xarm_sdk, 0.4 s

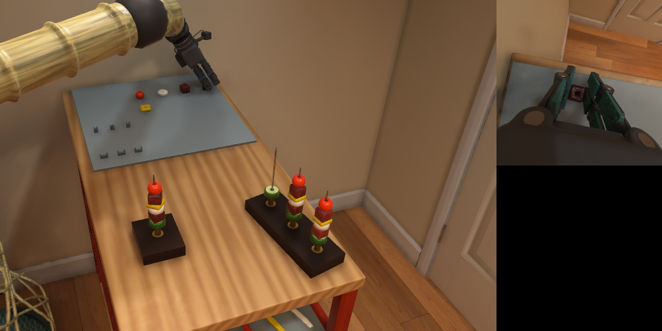R 865 345 40, 51 -8 -86, -15 -99 0, 26. Base. Camera 305 -1060 803, 37 72 -59, 90 -42 5
arm.set_servo_cartesian([865.0, 344.9, 40.0, -180.0, -30.9, -8.8])
arm.set_gripper_position(194)
base.move(0.0, 0.0, 0.0)

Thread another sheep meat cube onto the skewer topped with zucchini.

arm.set_servo_cartesian([862.4, 322.2, 73.1, -180.1, -30.9, -7.7])
arm.set_gripper_position(167)
